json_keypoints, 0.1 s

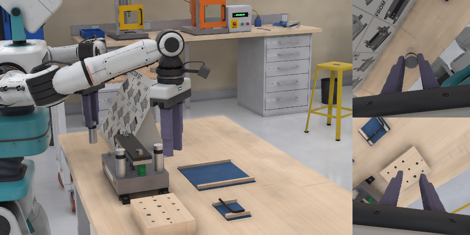R 480 -530 221, 0 0 -100, -58 -81 0, 38. L 279 112 121, 0 0 -100, -58 -82 0, 29. Base. Camera 307 -1744 636, 14 95 -27, 99 -16 -3
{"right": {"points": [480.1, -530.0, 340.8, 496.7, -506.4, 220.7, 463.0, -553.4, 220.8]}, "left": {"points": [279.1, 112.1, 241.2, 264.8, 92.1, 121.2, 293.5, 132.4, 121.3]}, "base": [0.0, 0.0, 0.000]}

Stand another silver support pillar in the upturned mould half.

{"right": {"points": [479.9, -530.6, 340.3, 496.5, -506.9, 220.3, 462.8, -553.8, 220.3]}, "left": {"points": [289.4, 63.8, 260.2, 283.8, 55.4, 140.2, 295.6, 72.0, 140.3]}, "base": [-0.1, -0.1, 0.000]}
